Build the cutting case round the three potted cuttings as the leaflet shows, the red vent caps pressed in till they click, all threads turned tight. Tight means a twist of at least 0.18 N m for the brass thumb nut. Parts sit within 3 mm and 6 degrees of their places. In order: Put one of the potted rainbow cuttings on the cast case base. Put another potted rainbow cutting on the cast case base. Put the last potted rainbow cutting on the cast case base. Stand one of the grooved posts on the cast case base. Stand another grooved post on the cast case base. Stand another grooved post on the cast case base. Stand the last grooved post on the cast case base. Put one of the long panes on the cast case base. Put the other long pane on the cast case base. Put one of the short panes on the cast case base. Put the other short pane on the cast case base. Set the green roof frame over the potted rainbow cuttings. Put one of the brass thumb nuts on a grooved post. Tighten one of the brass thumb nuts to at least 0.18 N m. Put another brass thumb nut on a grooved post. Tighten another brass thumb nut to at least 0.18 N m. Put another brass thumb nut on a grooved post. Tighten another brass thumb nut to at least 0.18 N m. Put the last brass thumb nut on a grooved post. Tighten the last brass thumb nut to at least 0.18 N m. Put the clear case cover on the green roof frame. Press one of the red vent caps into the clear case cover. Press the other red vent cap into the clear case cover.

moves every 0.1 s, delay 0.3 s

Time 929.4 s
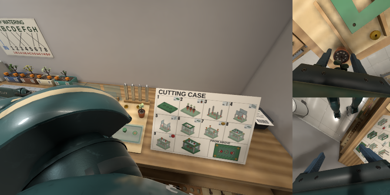C539 R577544250500600500440500580110e602501180 L365628344502600501554500416057e392529289 E553538

L500500500500500500497
hold
L500500500500500500497
hold
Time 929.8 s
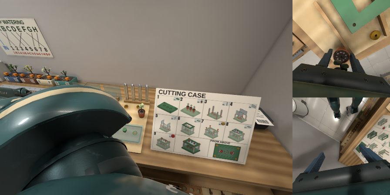C539 R577544250500600500440500580110e602501180 L365628344502600501554500416051e392529289 E553538

L500500500500500500497
hold
L500500500500500500497
hold
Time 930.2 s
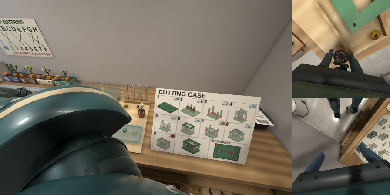C539 R577544250500600500440500580110e602501180 L365628344502600501554500416046e392529289 E553538

L500500500500500500497
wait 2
L500494500
L500487500
L500478499
L500473500
L500475500
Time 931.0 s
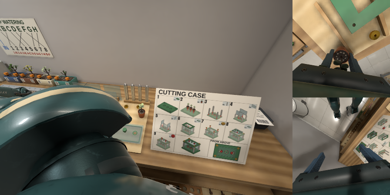C539 R578544250500600500440500580110e603501180 L365626343502600501554500416044e393527289 E553538

L500481500
L500490500
hold
hold
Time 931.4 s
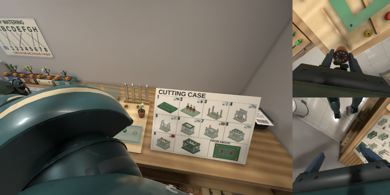C539 R577544250500600500440500580110e602501180 L365616343502600501554500416044e394521287 E553538

hold
B501499496
B505495483
B511489465
B517483449
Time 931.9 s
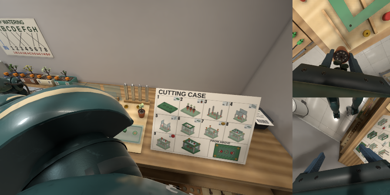C539 R578544250500600500440500580110e603501180 L365615343502600501554500416044e394521286 E553538

B520479438
B521478433
B520479435
B518482443
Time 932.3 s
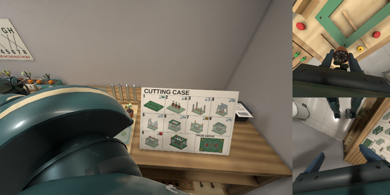C539 R577544250500600500440500580110e602501180 L365615343502600501554500416044e394521286 E553538

B513486457
B508492475
hold
hold
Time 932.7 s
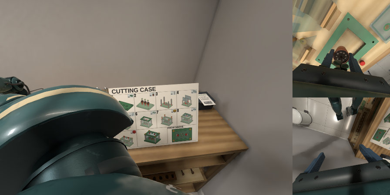C539 R577544250500600500440500580110e602501180 L365615343502600501554500416044e393521286 E553538

hold
hold
hold
hold
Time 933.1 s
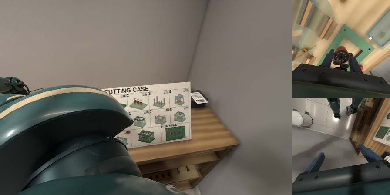C539 R578544250500600500440500580110e603501180 L365616343502600501554500416044e394521286 E553538

hold
L505492503
L512483506500499500500
L525478513500498500500
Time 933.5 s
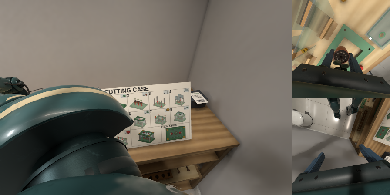C539 R578544250500600500440500580110e603501180 L365615343502600501554500416044e394521286 E553538

L537478520500497500500
L545481524500496500500
L548484526500496500500
L548487526500496499500
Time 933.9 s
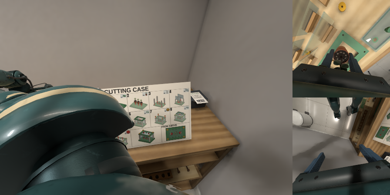C539 R577544250500600500440500580110e603501180 L374607348502600501556500417044e397514288 E553538

L548489526500496499500
L549490526500496499500e510492520
L550490526500496500500
L549491526500496500500
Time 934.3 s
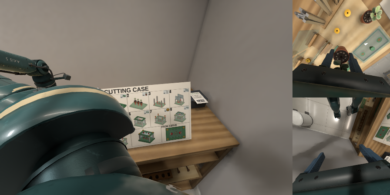C539 R577544250500600500440500580110e602501180 L394601359502600501561500421044e402506296 E553538

L549492526500496500500
L549493527500496499500
L549493527500496499500
L549493527500496499500
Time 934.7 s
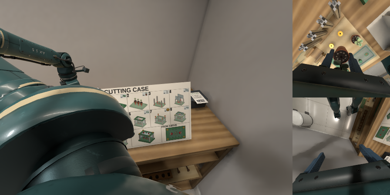C539 R577544250500600500440500580110e602501180 L414597370501600501565500424044e407504306 E553538

L549493527501496500500
L549495526501496500500
L546496524500496500500
L529498516
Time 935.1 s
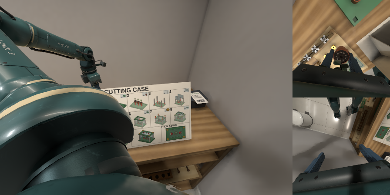C539 R577544250500600500440500580110e602501180 L435594381501600501570499428044e413505318 E553538

L511499507
L501499501501500499500
hold
hold
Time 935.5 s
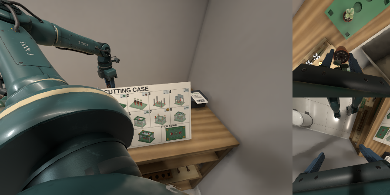C539 R577544250500600500440500580110e602501180 L447593388501600500572499431044e417508325 E553538

Le496504499
Le491512499
Le488518499
Le487521498
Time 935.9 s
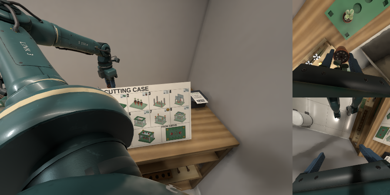C539 R577544250500600500440500580110e602501180 L447593388502600501572499431044e417509325 E553538

Le488522499
Le489522499
Le491522500
L501500500e492523500
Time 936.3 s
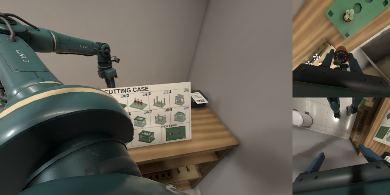C539 R578544250500600500440500580110e602501180 L447593388502600501572499431044e411517324 E553538

Le494521501
Le494519499
Le496519501
Le496519500
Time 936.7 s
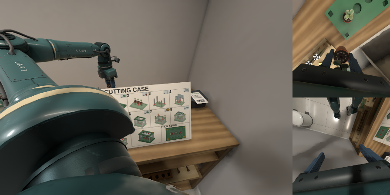C539 R578544250500600500440500580110e603501180 L447593388502600501572499431044e408526324 E553538

Le497517500
Le498518501
Le499519502
Le499518501
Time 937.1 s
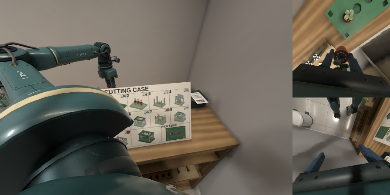C539 R577544250500600500440500580110e603501180 L447593388502600501572499431044e406533324 E553538

Le500516502
L500499500e500516502
Le502516502
Re501501500 Le501517501
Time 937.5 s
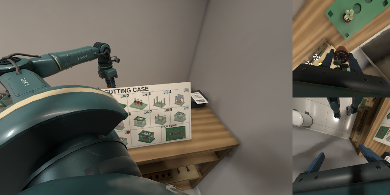C539 R578544250500600500440500580110e602501180 L447593388502600501572499431044e406541324 E553538

Le502519501
Le503518502
Le503515502
Le504517502
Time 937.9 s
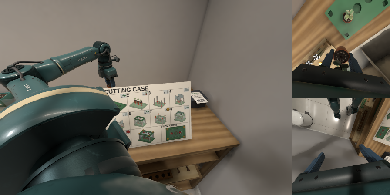C539 R577544250500600500440500580110e603502180 L447593388502600501572499431044e406548325 E553538

Le504518501
L500499500e505514503
Le503508502
hold
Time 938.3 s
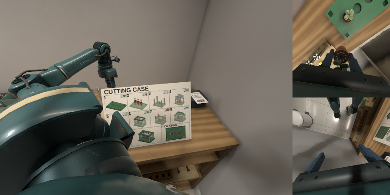C539 R577544250500600500440500580110e603502180 L447593388502600501572499431044e408555325 E553538

hold
L506495503
L514491507500499500500e507486512
L528493514500498501500
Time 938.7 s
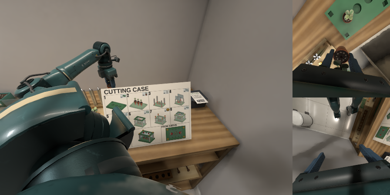C539 R578544250500600500440500580110e603502180 L447593388502600501572499431044e408557326 E553538

L540500520500497501500
L546506524500497500500
L546510524500497500500
L546513524500496500500
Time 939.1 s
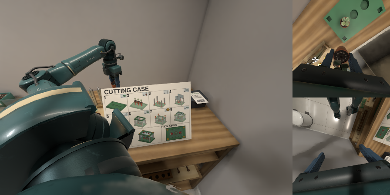C539 R577544250500600500440500580110e603502180 L458590393501600501574500433044e414550333 E553538

L546514524501496500500
L545517524501497500500
L544521523501497499500e546486521
L541527521501497499500
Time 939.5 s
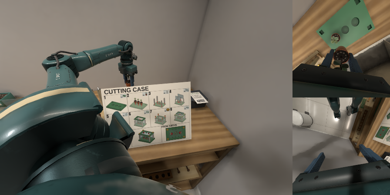C539 R577544250500600500440500580110e603502180 L477595403501600500577499437044e429541345 E553538

L537531520501497500500
L528539515500498500500
L520541511
L510535506
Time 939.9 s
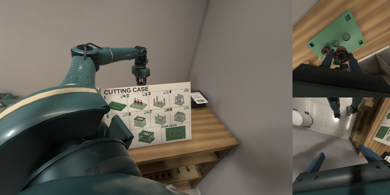C539 R577544250500600500440500580110e603502180 L494606412501600500580500440044e449538353 E553538

L504525503
L500513501501499500500
hold
hold
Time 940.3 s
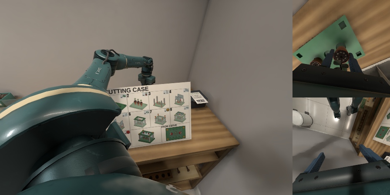C539 R577544250500600500440500580110e603502180 L500620415501600500581499441044e459544355 E553538

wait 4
L499499500
hold
hold
hold
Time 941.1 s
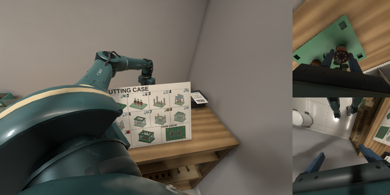C539 R577544250500600500440500580110e603502180 L499621415501600501581500442044e459544355 E553538

L500504500
L500507499500500499500
L500510499
L499510499
L500510500501500500500
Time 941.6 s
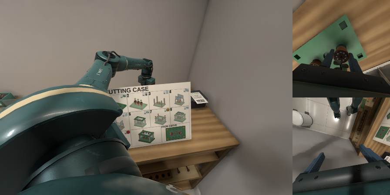C539 R577544250500600500440500580110e603502180 L499622415501600501581500442044e459545355 E553538

L500509500
L500509500
L500508500
L500505500
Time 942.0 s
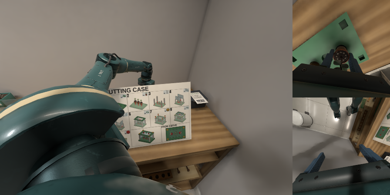C539 R577544250500600500440500580110e603502180 L499626415502600501581499442044e460546355 E553538

hold
hold
L500504500499501500516
hold
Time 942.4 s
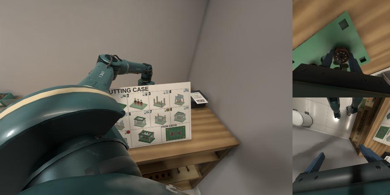C539 R577544250500600500440500580110e603502180 L499628415502600502581499442044e460547355 E553538

L500503500500500500500
hold
hold
L500499500
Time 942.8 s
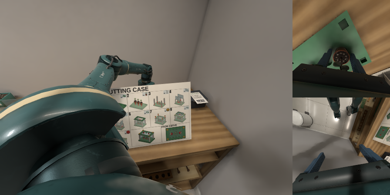C539 R577544250500600500440500580110e603502180 L499629415502600501581499441060e461548355 E553538

hold
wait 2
L500490500
L500478500
L500464499
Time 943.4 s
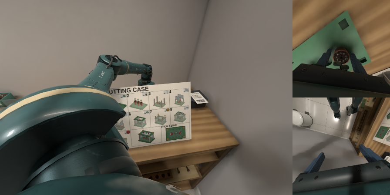C539 R577544250500600500440500580110e603502180 L499629415502600501581499441060e460547355 E553538

L497456498
L489452496
L478453492500500500506
L465464487499501500500
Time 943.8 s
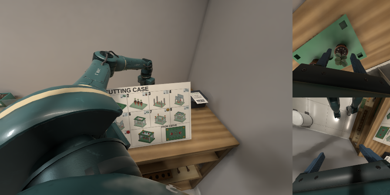C539 R577544250500600500440500580110e603502180 L498613414502600502581499441060e455542354 E553538

L455476482
L448489480
L447496479500501501500
L447501476
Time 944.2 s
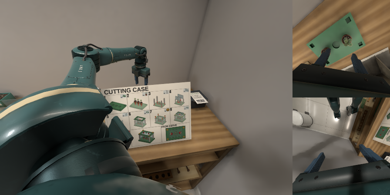C539 R577544250500600500440500580110e603502180 L485600409502600501580499441066e439539350 E553538

L449501473499501500500e458523468
L451501469499501500500e461527466
L455502466
L457502463499501500500
